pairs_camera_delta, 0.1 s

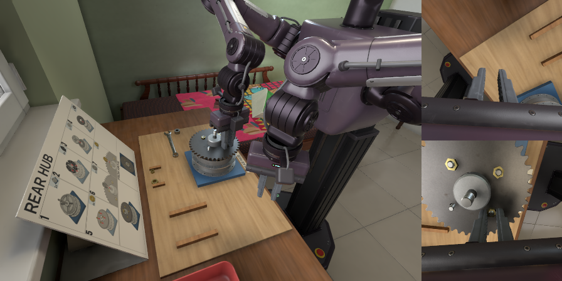R 53 10 679, -3 79 61, 85 -31 43, 13. L 128 117 480, -2 79 62, -96 -20 22, 19. Base. Camera 552, 2 -79 -61

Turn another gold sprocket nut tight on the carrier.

R: position x=+0 y=-1 z=+0 rotation rx=+0.0 ry=+0.4 rz=+0.2 grip=+15 | L: position x=+0 y=+0 z=+0 | base forward=+0 left=+0 turn_left=+0.0
